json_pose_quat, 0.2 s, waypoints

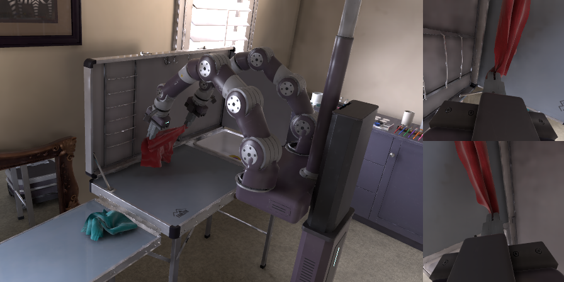R 604 -146 992, 38 3 -93, 93 -1 38, 2. L 604 97 993, 37 -7 -93, -93 -2 -37, 2. Base. Camera -389 1166 1580, 51 -78 -37, -81 -58 11
{"right": {"position": [0.604, -0.146, 0.992], "rotation": [0.124, 0.695, 0.693, 0.146], "gripper": 0.002}, "left": {"position": [0.604, 0.097, 0.993], "rotation": [0.108, -0.698, 0.690, -0.157], "gripper": 0.002}, "base": [0.000, 0.000, 0.000]}

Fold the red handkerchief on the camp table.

{"right": {"position": [0.578, -0.146, 0.971], "rotation": [0.106, 0.699, 0.696, 0.128], "gripper": 0.003}, "left": {"position": [0.580, 0.096, 0.972], "rotation": [0.093, -0.702, 0.693, -0.136], "gripper": 0.000}}
